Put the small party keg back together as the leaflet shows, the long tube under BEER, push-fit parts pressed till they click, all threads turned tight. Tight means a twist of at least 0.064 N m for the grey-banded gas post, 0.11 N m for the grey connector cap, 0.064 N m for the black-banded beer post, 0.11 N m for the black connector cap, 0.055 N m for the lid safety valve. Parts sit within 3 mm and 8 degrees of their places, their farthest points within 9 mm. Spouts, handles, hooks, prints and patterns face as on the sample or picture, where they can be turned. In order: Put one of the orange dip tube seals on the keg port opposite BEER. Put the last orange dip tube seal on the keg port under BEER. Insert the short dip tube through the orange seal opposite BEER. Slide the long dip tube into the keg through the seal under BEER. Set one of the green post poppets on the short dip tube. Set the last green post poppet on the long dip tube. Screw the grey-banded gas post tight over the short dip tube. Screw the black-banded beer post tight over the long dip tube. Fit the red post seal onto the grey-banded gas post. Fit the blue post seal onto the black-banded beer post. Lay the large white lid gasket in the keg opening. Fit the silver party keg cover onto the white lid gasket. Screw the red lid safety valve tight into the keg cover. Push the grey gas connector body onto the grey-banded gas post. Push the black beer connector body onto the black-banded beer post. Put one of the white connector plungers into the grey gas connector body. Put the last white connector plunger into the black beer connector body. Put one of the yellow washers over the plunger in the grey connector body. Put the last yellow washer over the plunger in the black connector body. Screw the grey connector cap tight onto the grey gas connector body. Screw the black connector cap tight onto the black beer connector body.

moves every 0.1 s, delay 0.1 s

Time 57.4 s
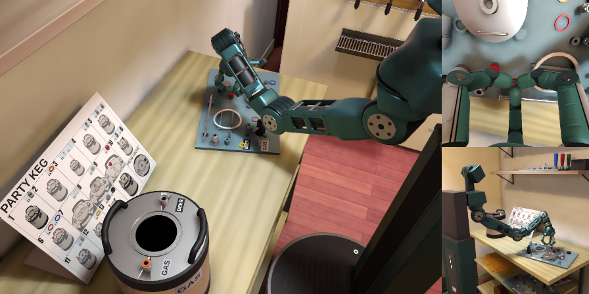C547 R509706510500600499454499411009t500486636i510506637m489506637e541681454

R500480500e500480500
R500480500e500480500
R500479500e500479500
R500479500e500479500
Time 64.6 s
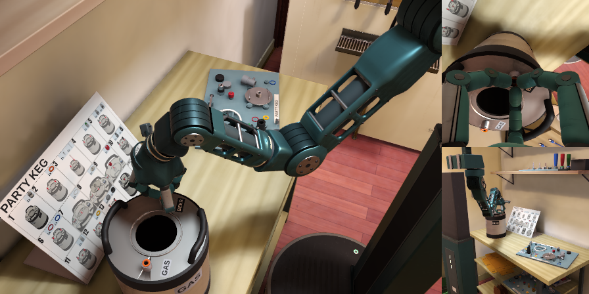C547 R470666368500600500599500485011t500485636i510506637m488507636e539644384

Rt500494500i508505500m494504500
hold
hold
hold
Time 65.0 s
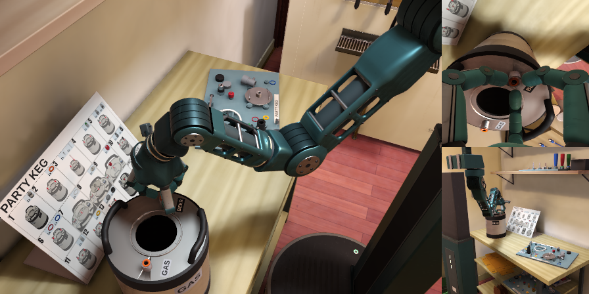C547 R470666368500600500599500485025t500479636i518510637m483510636e539644384

hold
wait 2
R500496504500501500500
R499489511500503500500
R499488524500507500500
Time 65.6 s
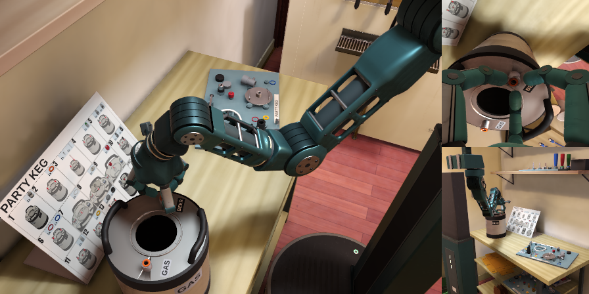C547 R470664370500600500599500483026t500479636i518511637m482510636e538644385

R499496539500510500500
R500507552500513500500
R502516558500515500500
R504521559500516500500
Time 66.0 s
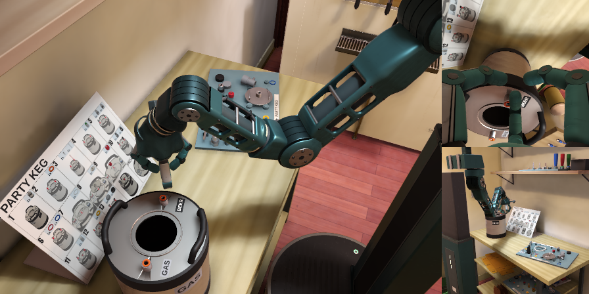C547 R470665389500600500594500467026t500479636i518511637m482510636e539646393

R507523559501516500500
R511523558501517500500
R514523556501516500500
R517524556500516500500
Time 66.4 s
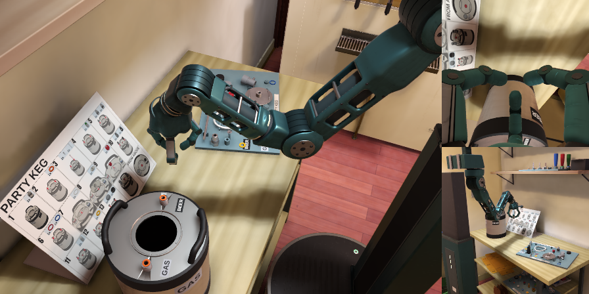C547 R473675413500600500584500446026t500479636i518511637m482510636e544651403

R519524555500516500500
R522524554501517500500
R525524553501517500500
R527523551501517500500
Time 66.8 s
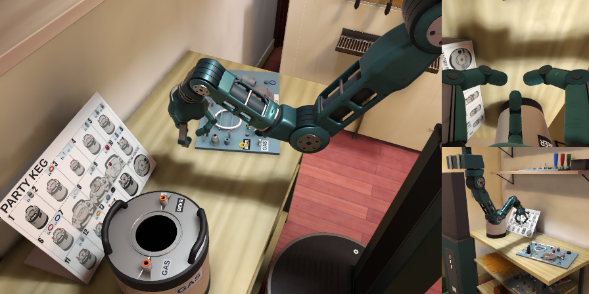C547 R482685435500600500569500428026t500479636i518511637m482510636e552655411

R530523550501517500500
R533523548501517500500
R536524547500517500500
R536524542500517500500
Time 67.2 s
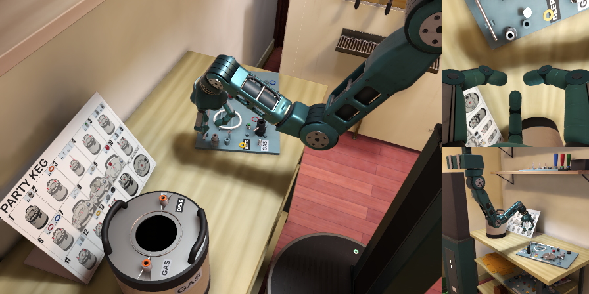C547 R495694455500600500549500413026t500479636i518511637m482510636e561658416

R534524537501516500500
R527524527501512499500
R516525515501506499500
R506521505501502500500
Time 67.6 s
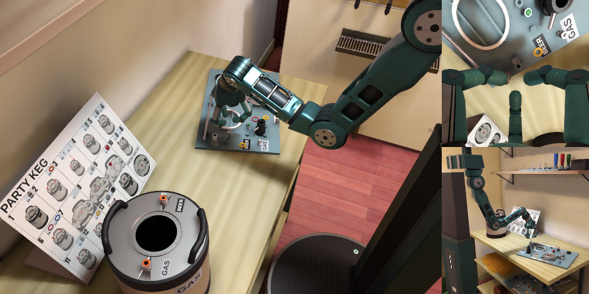C547 R505704467501600500534500406026t500479636i518511637m482510636e567660418

R501511501
R500503500
R500500500500500500500
hold
R499505500
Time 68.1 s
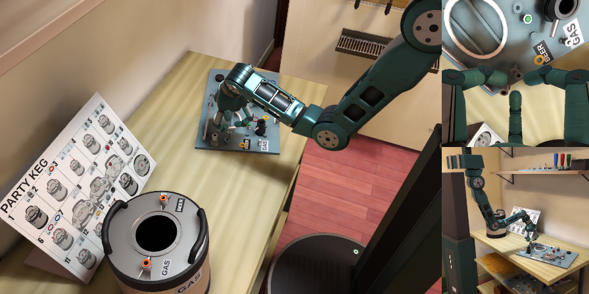C547 R506707467500600500534500406026t500479636i518511637m482510636e568661418

R499514499
R499520499
R500520499
R500514500
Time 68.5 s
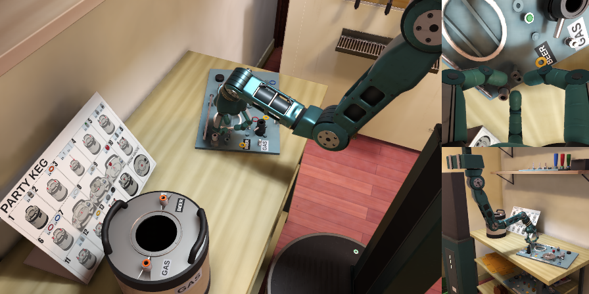C547 R505713467500600500534500406026t500479636i518511637m482510636e568661417

R501507500
hold
hold
hold
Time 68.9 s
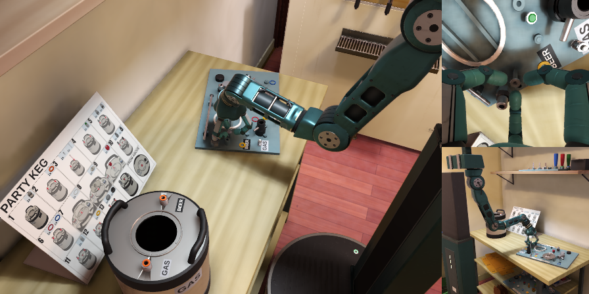C547 R506716467500600500534500406026t500479636i518511637m482510636e568661417

Rt500506500i495497500m504498500
hold
Rt500505500i495497500m504498500
Rt500504500i495497499m504498500
Rt500504500i495497499m504498500
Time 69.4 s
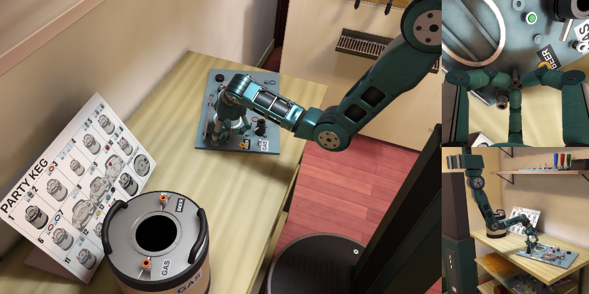C547 R506716467500600500534500406015t500485636i513508637m486508636e568661417

Rt500504500i495497500m504498500
Rt500504500i496498500m504498500
Rt500501499i498499498m502499498
Rt500502497i496498495m505497495
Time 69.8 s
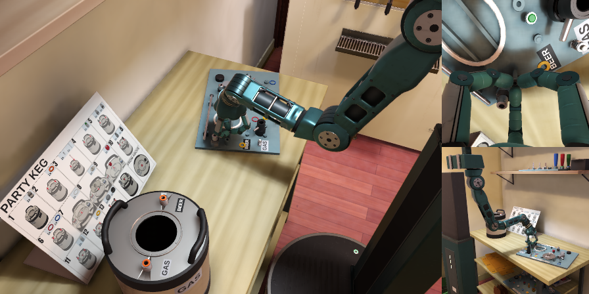C547 R506715467500600500534500406009t500488637i510506638m488507638e568661417

hold
Rm504498496
Ri496498497m504498497
hold
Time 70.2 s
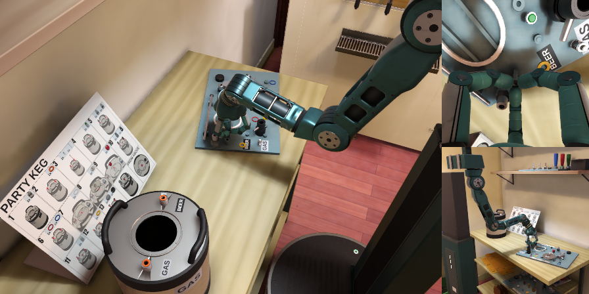C547 R506716467500600500534500406009t500488636i511506636m488507636e568661417

hold
R497488498499499500500
R492475495499498500500
R482464487500494500500
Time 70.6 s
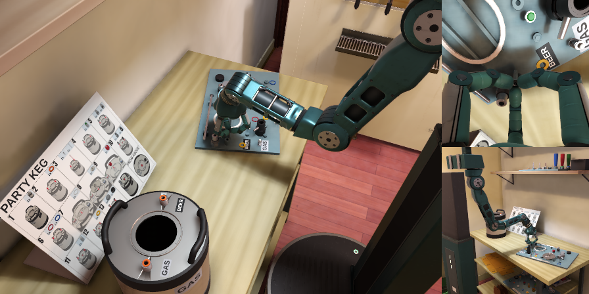C547 R504711466500600500535499406009t500488636i511506636m488507636e567661417

R473463478500490500500
R464464469500486500500
R459467462500484500500
R459470457500484500500
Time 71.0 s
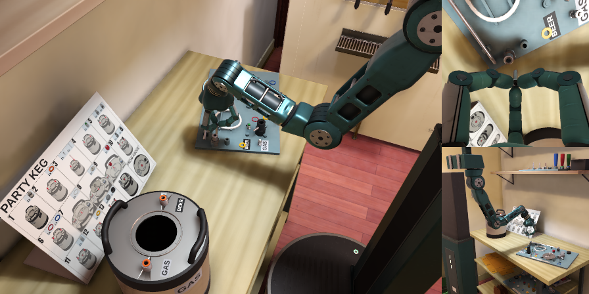C547 R491697455500600500551500414009t500488636i511506636m488507636e559658416

R461471455499484500500
R464471453499484500500
R466471451499484500500
R469471449500484500500
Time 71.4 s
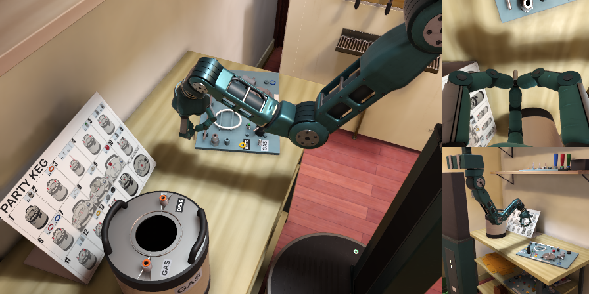C547 R477685435501600500569500427009t500488636i511506636m488507636e548653412

R472471448500485500500
R475471447499485500500
R477472446499485500500
R480471445499485500500
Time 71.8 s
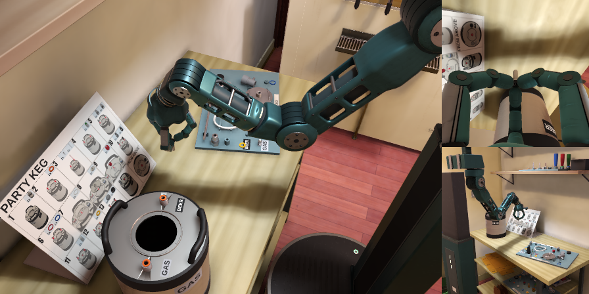C547 R466673413501600500583499444009t500488636i511506636m488507636e538647404

R483471444500485501500
R486471443500486501500
R489472442499486500500
R491474440499486500500t500501500i495498497m505498498
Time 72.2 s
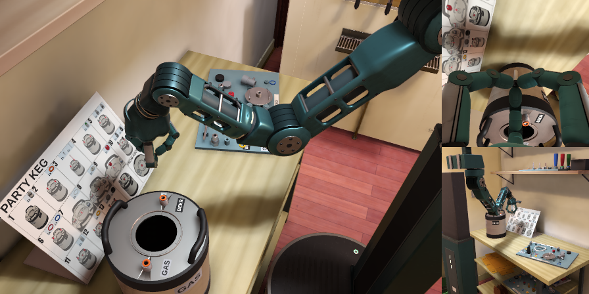C547 R460661390500600500593500462009t500488636i511506636m488507636e531639393

R494478439499485500500
R497484437500485500500
R500489436500485500500i495498497m505498497
R504492435499485500500t500501499
